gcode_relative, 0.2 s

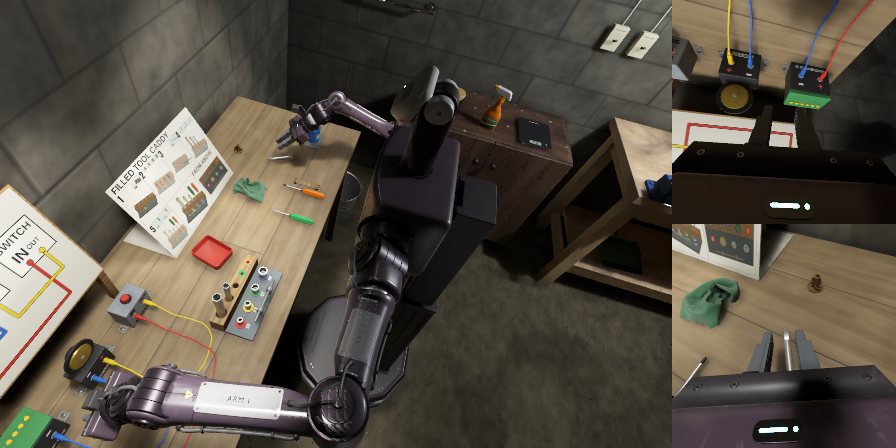R 538 -420 89, 66 40 -64, 51 -86 0, 27. L 538 612 218, 64 10 -76, -15 99 1, 27. Base. Camera 128 653 1100, 7 -60 -79, -95 -27 13

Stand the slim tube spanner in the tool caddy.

T1 G91 G1 X-2.2 Y-3.8 Z-16.4 A-0.3 B0.1 C1.0 S27.0
T2 G91 G1 X0.1 Y-0.4 Z0.2
